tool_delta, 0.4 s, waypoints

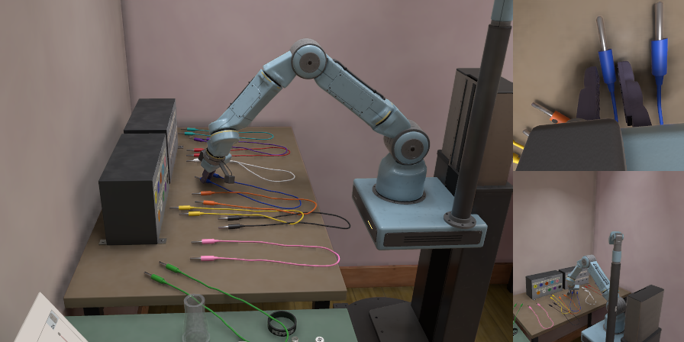R -156 730 1484, -35 91 24, 57 0 82, 19. Base. Camera 748, 1 43 90, 100 -1 0

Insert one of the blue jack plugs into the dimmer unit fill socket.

R500503502500500500481 B500500500
